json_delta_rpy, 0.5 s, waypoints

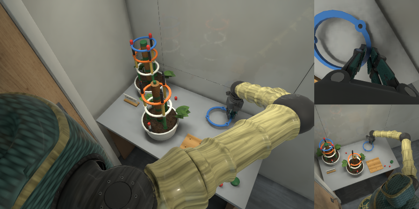R 835 -420 47, 0 0 -100, 35 -94 0, 16. Base. Camera 37 -346 1051, 56 30 -77, 37 -93 -10

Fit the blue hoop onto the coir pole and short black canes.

{"arm": {"position": {"x": -2.9, "y": 4.1, "z": 196.0}, "rotation": {"roll": 0.0, "pitch": 0.4, "yaw": -1.0}, "grip": 0.00}}
